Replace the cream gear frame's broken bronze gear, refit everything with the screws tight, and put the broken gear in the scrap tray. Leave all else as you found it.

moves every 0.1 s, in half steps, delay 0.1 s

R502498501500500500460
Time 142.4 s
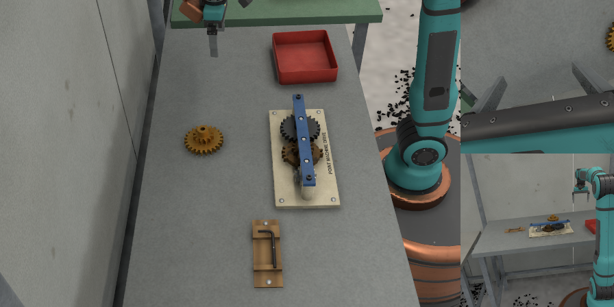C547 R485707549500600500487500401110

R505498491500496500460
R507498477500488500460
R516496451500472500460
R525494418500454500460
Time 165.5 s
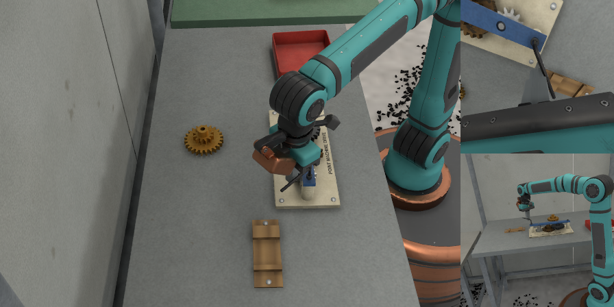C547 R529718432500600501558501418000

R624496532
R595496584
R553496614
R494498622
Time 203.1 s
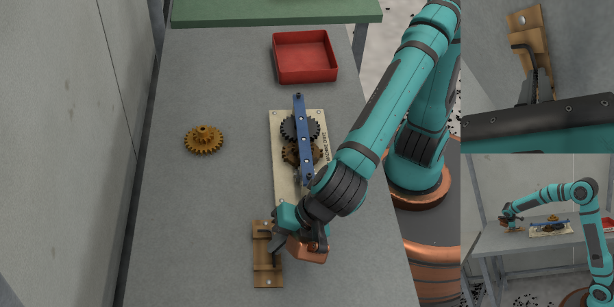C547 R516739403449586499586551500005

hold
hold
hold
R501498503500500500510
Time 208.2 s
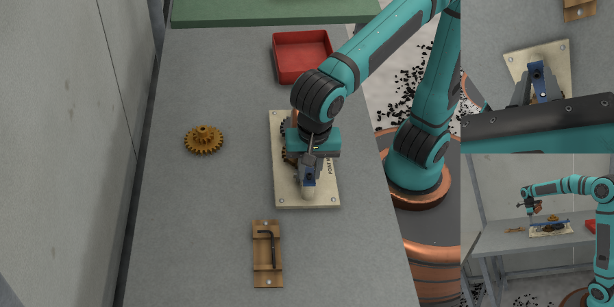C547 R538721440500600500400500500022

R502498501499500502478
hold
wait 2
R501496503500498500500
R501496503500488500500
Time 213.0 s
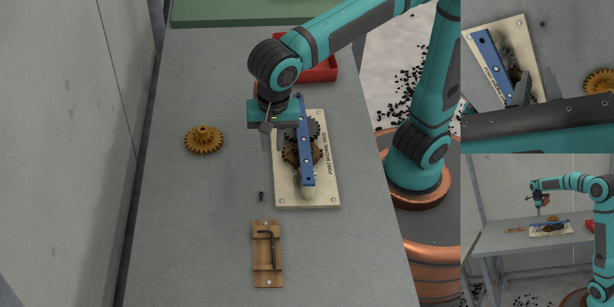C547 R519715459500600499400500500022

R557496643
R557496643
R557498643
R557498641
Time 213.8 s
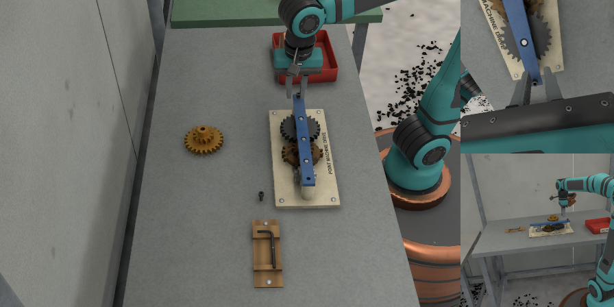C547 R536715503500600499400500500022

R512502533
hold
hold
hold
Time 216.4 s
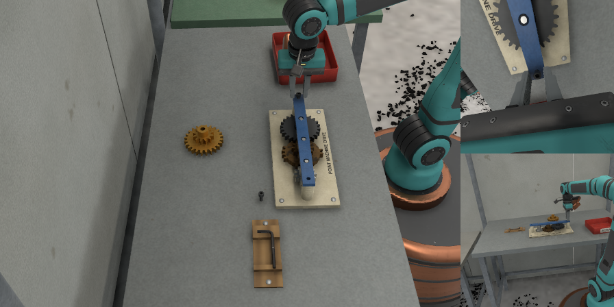C547 R538721509500600500400500500019

hold
R502498501500498500500
R502496501500490500500
R502494501500478500500
R502486501500466500500
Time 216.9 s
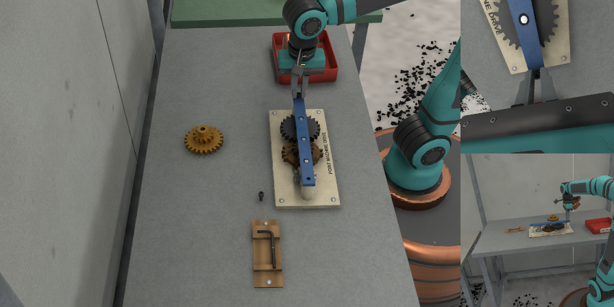C547 R538721509500600500400500498012

R500480500499462502500
R496468501499470502500
R485462499500486500500
R458464501500502500500
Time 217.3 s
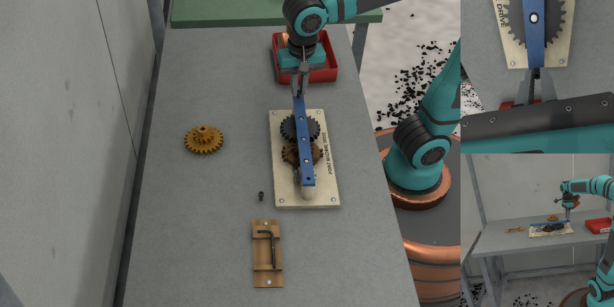C547 R538719509500600500402500480012

R427474499500516500500
R395492499500526500500
R380510499500532500500
R392534501502530501500
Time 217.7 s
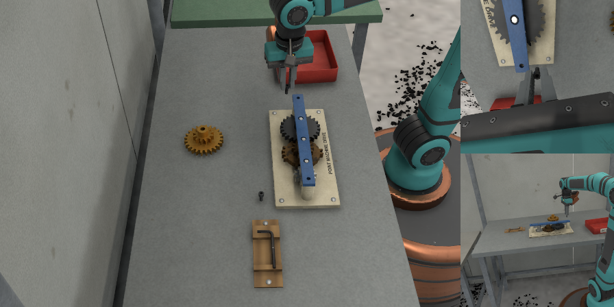C547 R528714509500600500401500485012

R418554501501524503500
R453574502
R481586500499506502500
R496584501
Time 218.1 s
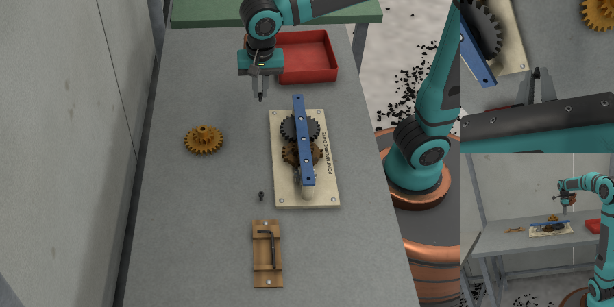C547 R512722509500600500400500499012

R502574501
R502552501
R502534501
R502518501
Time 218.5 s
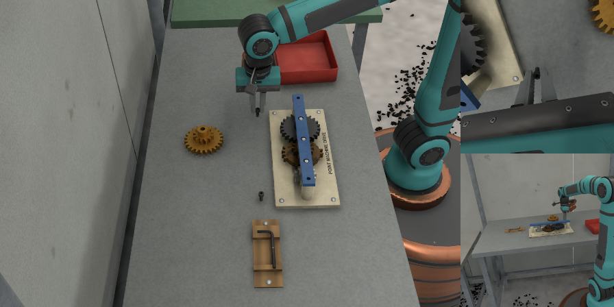C547 R511735509500600500400500500012

R502508501
hold
hold
R502498501500500500532
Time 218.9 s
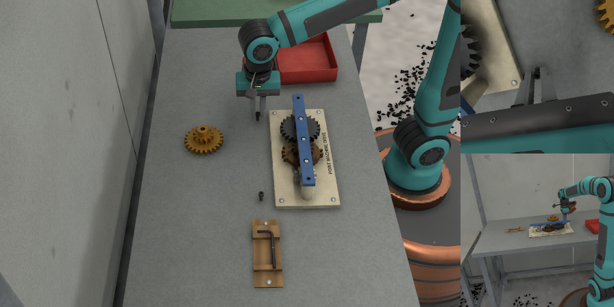C547 R511737509500600500400500500012

hold
hold
hold
hold
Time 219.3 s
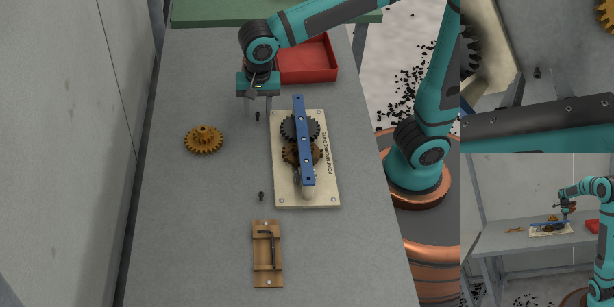C547 R511738509500600500400500500044

R502494501
R502486501
R502470501
R502452501
R502432501
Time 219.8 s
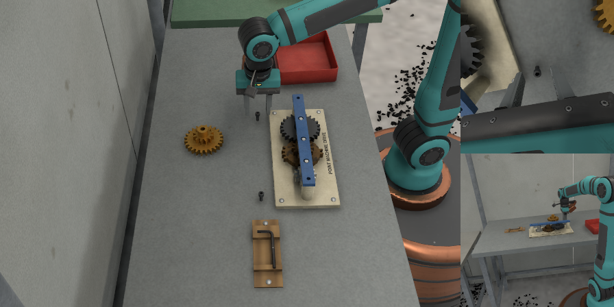C547 R511735509500600500400500500044

R505420497
R516420482
R531430464
R553450435
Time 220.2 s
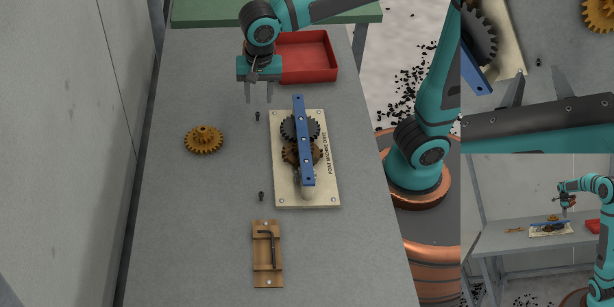C547 R512723507500600500400500500044

R572472410
R586486391
R593494383
R590500386
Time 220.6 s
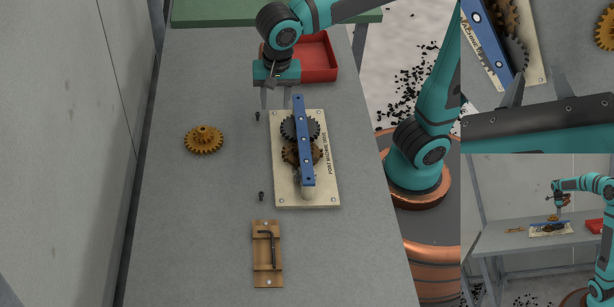C547 R524718493499600501400499500044

R582502396
R563502422
R545504447
R526502473
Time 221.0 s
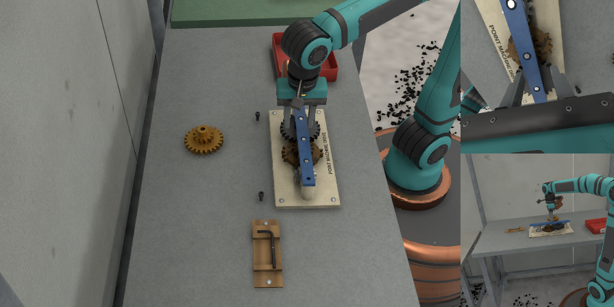C547 R536719477499600501400499500044

hold
hold
R503498499
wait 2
R502502501
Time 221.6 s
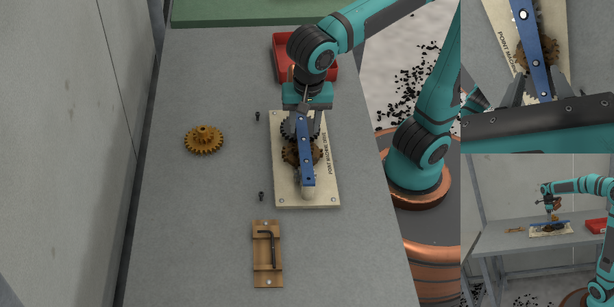C547 R538719474500600500400500500044

R502508501
R500518500
R500524500
R502526501
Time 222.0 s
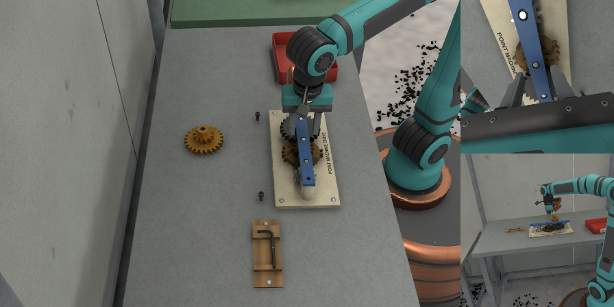C547 R538722474500600500400500500044

R501524503
R501516503
R501510503
R502504501
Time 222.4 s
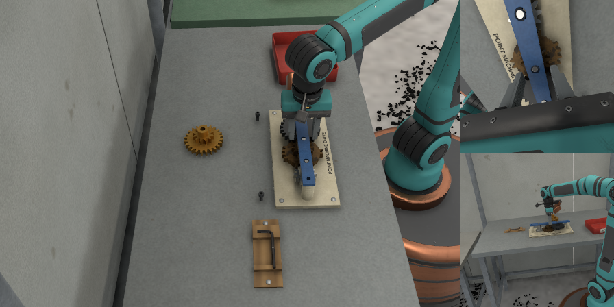C547 R538725474500600500400500500044

hold
hold
hold
R502498501500500500460
R502498501500500500460
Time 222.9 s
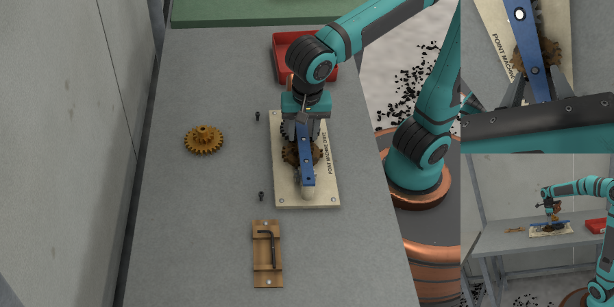C547 R538726474500600500400500500034

R502498501500500500466
hold
R502494501
R502490501
R502480501
R501468503
R510458503
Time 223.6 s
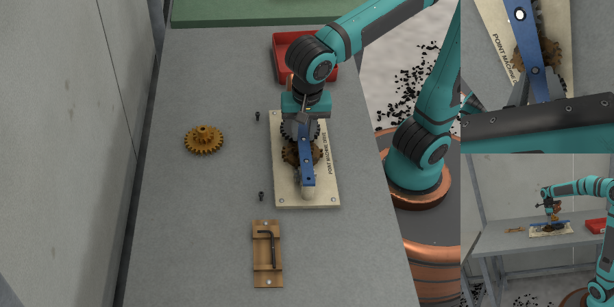C547 R538725474500600500400500500028

R520454502
R548456501
R582466501
R611478501
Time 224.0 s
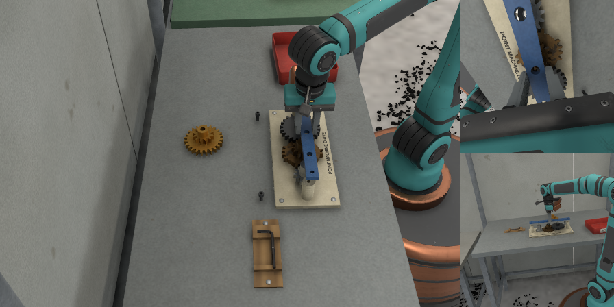C547 R540719474500600500400500500028

R630492502
R621506502
R601524501
R567544501
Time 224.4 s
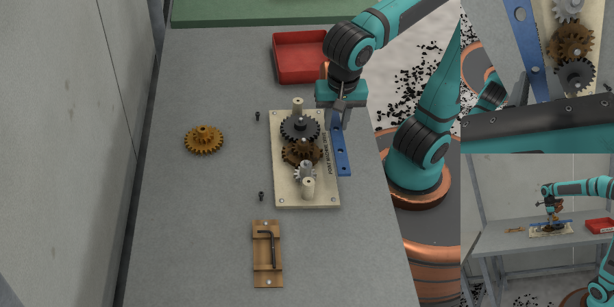C547 R561718474499600500400499500028

R537562502
R516570501
R506570500
R504560501
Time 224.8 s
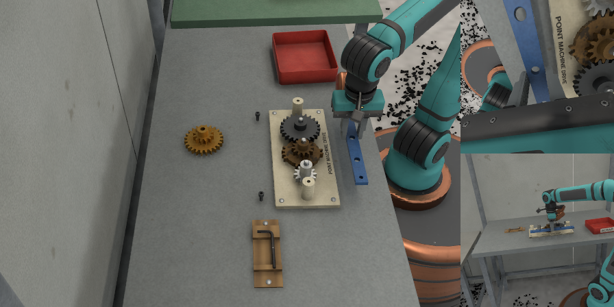C547 R567727474500600500400500500028

R502544501
R502524501
R502510501
hold
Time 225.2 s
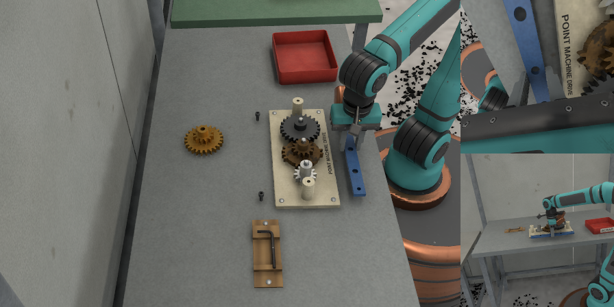C547 R567736474500600500400500500028

hold
hold
R502498501
R502504501
R502512501
